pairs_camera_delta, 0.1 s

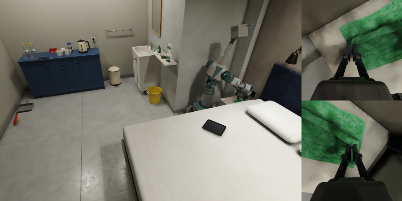R 1488 67 2719, 30 74 60, 73 23 -65, 4. L 1447 -30 2857, 30 73 62, -13 67 -73, 4. Base. Camera 1956, 0 -82 -57

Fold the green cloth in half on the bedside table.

R: position x=+0 y=+1 z=+0 rotation rx=+0.0 ry=+0.0 rz=+0.0 grip=+12 | L: position x=+0 y=+0 z=+0 rotation rx=+0.0 ry=+0.0 rz=+0.1 grip=+12 | base forward=+0 left=+0 turn_left=+0.0
